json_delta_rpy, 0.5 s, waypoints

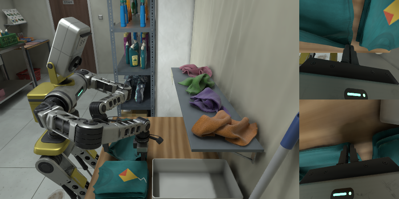R 446 -180 846, 0 5 -100, -1 -100 -5, 7. L 271 -194 917, 12 -17 -98, -13 -98 15, 2. Base. Camera 497 -945 1559, -2 89 -45, 100 2 -1

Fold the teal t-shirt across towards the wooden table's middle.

{"right": {"position": {"x": 0.1, "y": 0.2, "z": -1.0}, "rotation": {"roll": -0.3, "pitch": 0.2, "yaw": 0.0}}, "left": {"position": {"x": -30.4, "y": 0.8, "z": -24.7}, "rotation": {"roll": -2.4, "pitch": 7.1, "yaw": 0.6}, "grip": 0.00}, "base": {"forward": -0.1, "left": 0.0, "turn_left": 0.0}}
